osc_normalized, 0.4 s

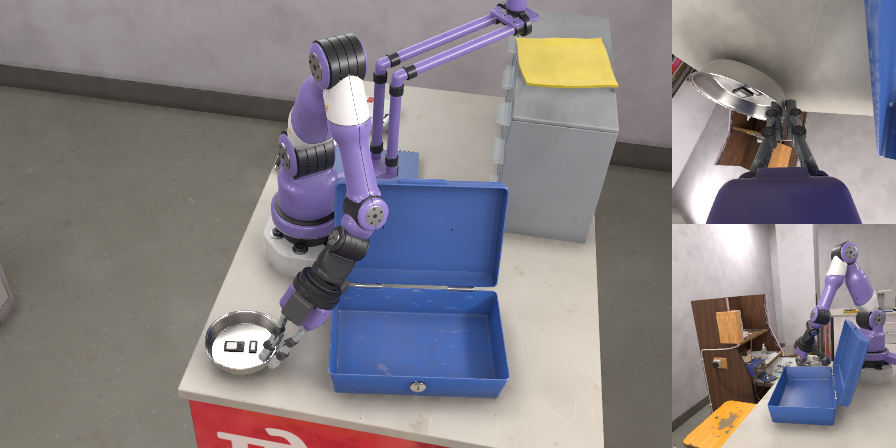R 187 -178 972, -5 -58 -81, 90 32 -29, 4. Camera 850 -512 1898, -62 41 -67, 55 84 1

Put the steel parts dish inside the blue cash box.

[0.006, 0.006, 0.026, 0.000, 0.000, 0.000, 1.00]
